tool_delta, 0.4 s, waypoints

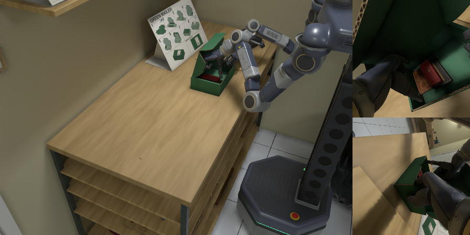R 279 899 1530, -49 86 12, -28 -3 -96, 4, tips 15 36 124, 20 56 126, 4 54 125, -13 52 121, -28 51 109. L 169 855 1385, -12 98 -16, 89 3 -45, 71, tips 15 12 123, 15 -106 123, 6 -44 75, -10 -40 66, -21 -39 60. Base. Camera 1762, 0 64 77, 100 0 0

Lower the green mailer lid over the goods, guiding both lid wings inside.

R500500501500500500496t499528488i499483492m501493497r501493497l500500500 L511498566498500500499t501499500i500500500m500500500r500499500l500500500 B500500500
